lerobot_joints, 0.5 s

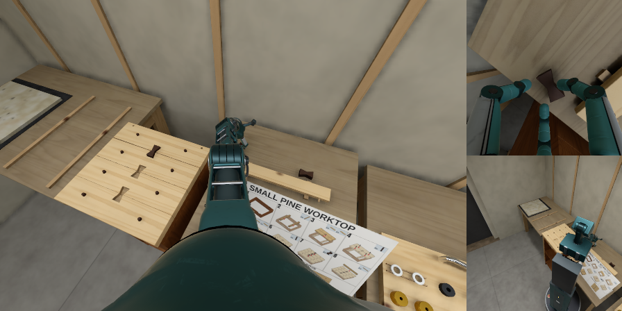R joints 1 55 15 -39 -26 -138, 713 -58 49, 15 -15 -98, -95 26 -18, 50, tips 0 -34 153, 29 17 152, -29 17 153. Torso joints 740. Base. Camera 102 -4 804, 58 -3 -82, -6 -100 0
{"j1.pos": 0.6, "j2.pos": 54.8, "j3.pos": 14.6, "j4.pos": -39.0, "j5.pos": -25.7, "j6.pos": -138.0, "grip.pos": 34, "thumb_x.pos": 0.0, "thumb_y.pos": -33.7, "thumb_z.pos": 152.7, "index_x.pos": 28.9, "index_y.pos": 16.7, "index_z.pos": 152.3, "middle_x.pos": -28.9, "middle_y.pos": 16.7, "middle_z.pos": 152.7, "t1.pos": 739.7, "forward.pos": 0.0, "left.pos": 0.0, "turn_left.pos": 0.0}

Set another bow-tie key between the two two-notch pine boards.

{"j1.pos": 0.6, "j2.pos": 52.8, "j3.pos": 20.0, "j4.pos": -35.0, "j5.pos": -28.5, "j6.pos": -142.4, "grip.pos": 34, "thumb_x.pos": 0.0, "thumb_y.pos": -33.5, "thumb_z.pos": 152.6, "index_x.pos": 29.0, "index_y.pos": 17.1, "index_z.pos": 152.2, "middle_x.pos": -29.5, "middle_y.pos": 16.4, "middle_z.pos": 152.8, "t1.pos": 712.8, "forward.pos": 0.0, "left.pos": 0.0, "turn_left.pos": 0.0}
